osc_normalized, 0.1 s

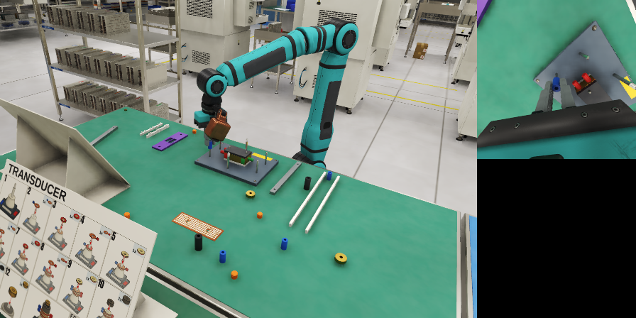R 366 -398 879, 0 -1 -100, -63 77 -1, 15. Camera 1453 -149 1460, -86 -11 -50, -16 99 6

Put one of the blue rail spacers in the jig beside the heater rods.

[0.001, -0.002, -0.015, 0.000, 0.000, 0.000, 1.00]
